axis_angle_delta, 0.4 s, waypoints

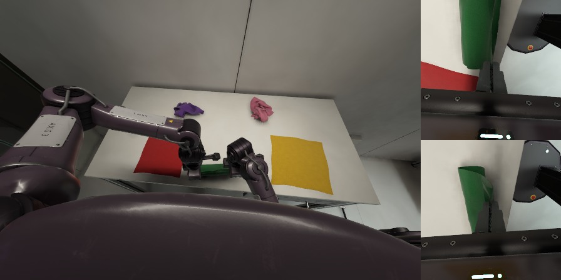R 338 -71 1001, 0 0 -100, -99 -16 0, 2. L 315 86 999, 0 0 -100, -99 -16 0, 2. Base. Head 5 60. Camera 121 6 1639, 50 4 -87, 9 -100 0

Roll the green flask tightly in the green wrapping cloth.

right position: -2.0 -0.4 -3.7; rotation: -0.81 0.59 0.03 0.1; gripper: 0.4
left position: -1.9 -0.3 -3.5; rotation: 0.95 0.24 -0.20 0.1; gripper: 0.3
base: 0.0 0.0 0.0
head: 0.1 -0.1
